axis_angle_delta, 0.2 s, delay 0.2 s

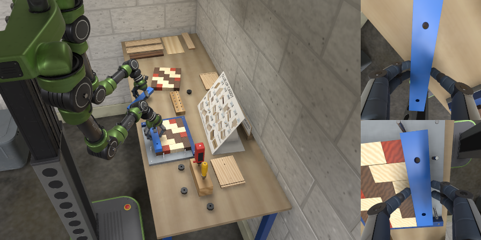R 387 141 76, 0 0 -100, -100 0 0, 38, tips 0 -28 145, 12 27 147, -12 28 146. L 353 485 83, -6 10 -99, 72 -68 -11, 35, tips 0 26 145, 12 -26 146, -12 -26 146. Base. Camera 258 -1047 1345, 16 70 -69, 97 -22 0

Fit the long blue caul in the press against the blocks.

right position: 0.1 0.0 0.8; rotation: -0.15 -0.44 -0.88 0.3; gripper: 2.0; thumb: 0.0 2.0 -0.7; index: 0.0 -1.7 -0.5; middle: 0.0 -1.6 -0.5
left position: 2.5 -1.2 0.9; rotation: 0.17 0.04 -0.99 50.5; gripper: 2.0; thumb: 0.0 -1.4 -0.4; index: 0.0 1.1 -0.3; middle: 0.0 1.2 -0.3
base: 0.0 0.0 0.0
